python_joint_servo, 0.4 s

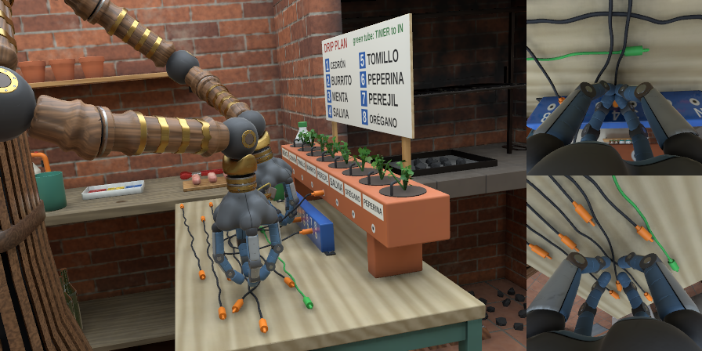R joints 86 43 -116 99 39 -80 116, 502 -360 44, 0 0 -100, 6 -100 0, 26, tips 0 -23 179, 23 0 179, 0 23 179, -22 0 179. L joints 22 54 -110 79 38 -62 29, 659 -8 43, 27 -2 -96, -63 75 -20, 3, tips 0 14 179, 12 3 178, 2 -9 177, -11 3 178. Torso joints 644. Base. Camera 402 -1271 434, 15 97 -20, 98 -17 -9
right.servo_j([1.503, 0.755, -2.019, 1.729, 0.678, -1.388, 2.017])
right.gripper.move(0.026)
right.move_thumb(0.000, -0.023, 0.179)
right.move_index(0.023, 0.000, 0.179)
right.move_middle(0.000, 0.023, 0.179)
right.move_ring(-0.022, 0.000, 0.179)
left.servo_j([0.389, 0.935, -1.913, 1.378, 0.668, -1.084, 0.503])
left.gripper.move(0.003)
left.move_thumb(0.000, 0.014, 0.179)
left.move_index(0.012, 0.003, 0.178)
left.move_middle(0.002, -0.009, 0.177)
left.move_ring(-0.011, 0.003, 0.178)
torso.move(0.644)
base.move(0.000, 0.000, 0.000)

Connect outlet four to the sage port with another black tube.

right.servo_j([1.506, 0.756, -2.022, 1.732, 0.678, -1.388, 2.018])
right.move_thumb(0.000, -0.024, 0.179)
right.move_index(0.022, 0.000, 0.179)
right.move_middle(-0.001, 0.023, 0.178)
right.move_ring(-0.023, 0.000, 0.179)
left.servo_j([0.395, 0.933, -1.916, 1.388, 0.653, -1.088, 0.513])
left.gripper.move(0.025)
left.move_thumb(0.000, 0.023, 0.179)
left.move_index(0.023, 0.000, 0.179)
left.move_middle(-0.001, -0.023, 0.179)
left.move_ring(-0.023, 0.000, 0.179)
